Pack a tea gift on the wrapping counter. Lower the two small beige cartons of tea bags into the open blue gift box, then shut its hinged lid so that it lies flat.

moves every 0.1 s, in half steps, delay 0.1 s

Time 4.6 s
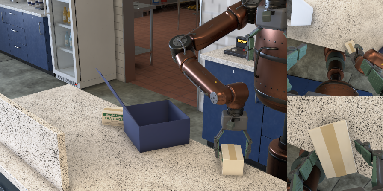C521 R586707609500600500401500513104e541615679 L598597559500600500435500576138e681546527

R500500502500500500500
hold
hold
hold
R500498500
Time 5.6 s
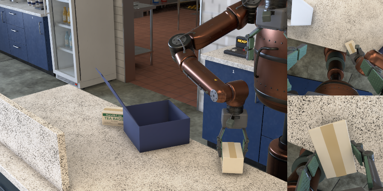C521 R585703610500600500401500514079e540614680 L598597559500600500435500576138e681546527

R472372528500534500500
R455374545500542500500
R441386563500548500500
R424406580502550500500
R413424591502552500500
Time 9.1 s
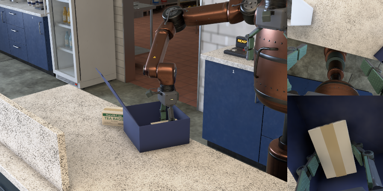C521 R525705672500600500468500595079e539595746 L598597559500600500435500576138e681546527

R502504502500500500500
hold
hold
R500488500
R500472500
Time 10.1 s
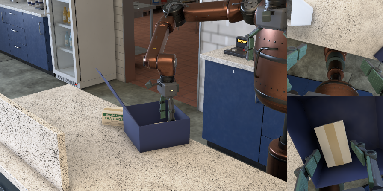C521 R524692673500600500468500595086e539589749 L598597559500600500435500576138e681546527

R445392546501514508518
R425414566501522510500
R408434577499526514500
R396456586499530516500
R390470590499532518500
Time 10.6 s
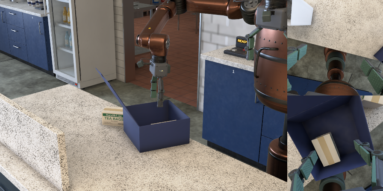C521 R511673683493600500480498598104e543575757 L598597559500600500435500576138e681546527

R389484593499532518500
R387494595499532518500
R387504597500532520500
R387512597500532520500
R389524595500532520500e502504504
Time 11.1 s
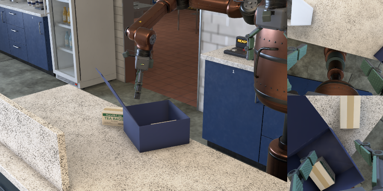C521 R489671701482598502502498600104e548570763 L598597559500600500435500576138e681546527

R393536592500532520500
R404552581501528518500
R415562571501524514500
R438562553501516510500
R459554535
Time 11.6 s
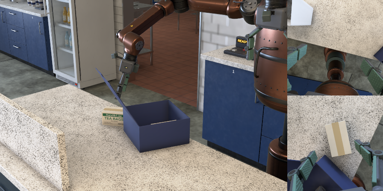C521 R469680718472596507522500598104e547574763 L598597559500600500435500576138e681546527

R479536518
R492520507500502504500
hold
hold
R502500500
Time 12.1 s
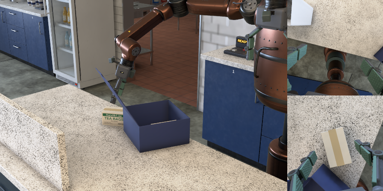C521 R465685722470595508525500597104e546579761 L598597559500600500435500576138e681546527

hold
R500502500
R498514500
R494534500
R488562501
R482586501
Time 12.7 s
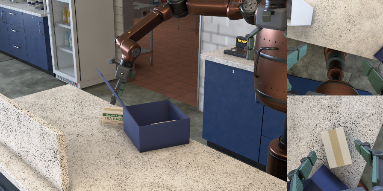C521 R465687722470595508525500597104e545580761 L598597559500600500435500576138e681546527

R480592503
R480586503
R486564503
R490544503
hold
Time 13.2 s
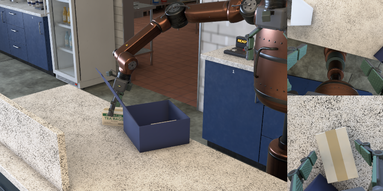C521 R461704722471595508525500597104e543593755 L598597559500600500435500576138e681546527

R498510500
hold
R500500500500500500474
hold
hold
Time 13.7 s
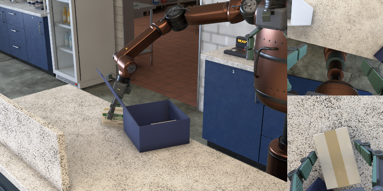C521 R460707722470595508525500597103e542595754 L598597559500600500435500576138e681546527

hold
hold
hold
R500498500500500500497
R502490500
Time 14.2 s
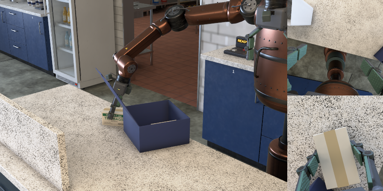C521 R460707722470595508525500597079e542595754 L598597559500600500435500576138e681546527

R502476500500498500496
R504446500500494500509
R508418497500490500500
R520390495500484500500
R531376492500476500500
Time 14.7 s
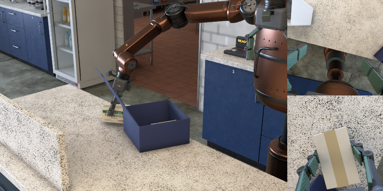C521 R461700722470595507522500597079e543590756 L598597559500600500435500576138e681546527

R549376486500470498500
R567382479500468498500
R584398466500466498500
R597414453500466498500
R604432438500464498500
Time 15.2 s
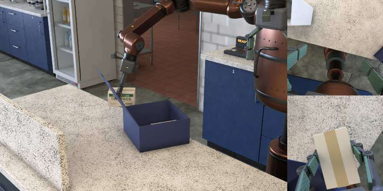C521 R470677719468595501504500600079e550572766 L598597559500600500435500576138e681546527

R605448424500464498500
R599466408500464498500
R589480397500466498500
R570494388500468498500
R548504388500474498500e468534470
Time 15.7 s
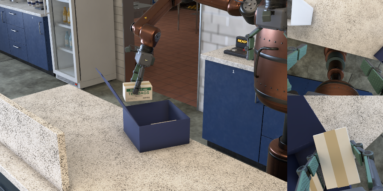C521 R490667704469595494480500598079e554562770 L598597559500600500435500576138e680546527

R525510406500482498500e465536467
R509512429500490500500
R503510458498494500500
hold
hold
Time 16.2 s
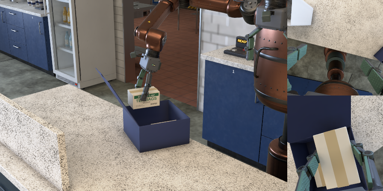C521 R495669687471595491468500595079e548569764 L598597559500600500435500576138e681546527

hold
hold
hold
R500514500
R500534502
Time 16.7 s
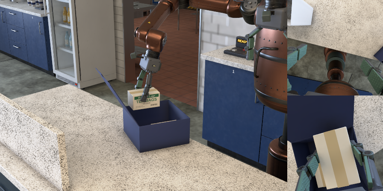C521 R495669686471595489467500594079e548569764 L598597559500600500435500576138e681546527

R500566504
R500590504
R502610502
R502618500
R504616500
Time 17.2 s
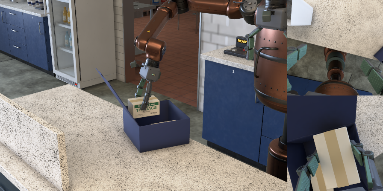C521 R495682686471595489467500594079e546576762 L598597559500600500435500576138e681546527

R502608500
R502588502
R502566502
R502542500
R502524500502500500510
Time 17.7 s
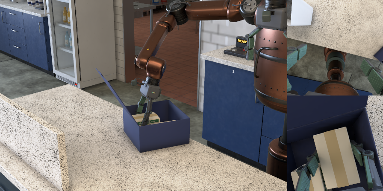C521 R495702686471595489467500594079e544589758 L598597559500600500435500576138e681546527

R502512500502500500507
hold
hold
R500498500
R500488500
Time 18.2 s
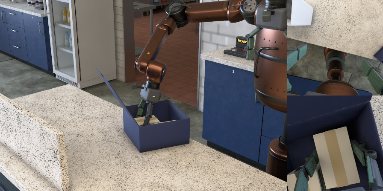C521 R495706686471595490467500594086e543591757 L598597559500600500435500576138e681546527

R500472500e498476502
R500442500
R500412500
R500384498
R496366496
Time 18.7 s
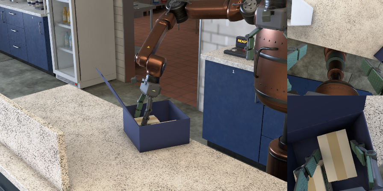C521 R495696686471595490467500594086e544586758 L598597559500600500435500576138e681546527

R489358493500500498500
R481358487502500496500
R470360480502500494500
R460362473503500492500
R451366468501500492500
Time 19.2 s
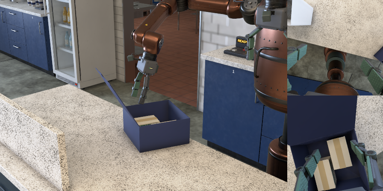C521 R492669684472596491467500594086e546572762 L598597559500600500435500576138e681546527

R443368462503500492500
R437374457503500492500
R430378451503500492500
R424386448501500492500
R418394444502500494500e453496407
